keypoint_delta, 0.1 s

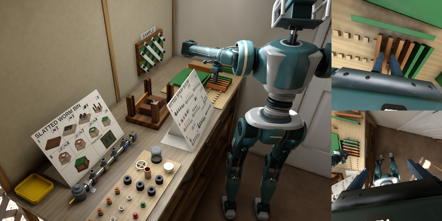R 730 503 1550, 0 100 0, 100 0 -7, 110. L 343 912 1594, 0 100 0, 49 0 87, 20. Base. Camera 1835, -1 59 80, 100 1 0

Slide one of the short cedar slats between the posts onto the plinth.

R500500500 L500517500500500500500500500 B500500500
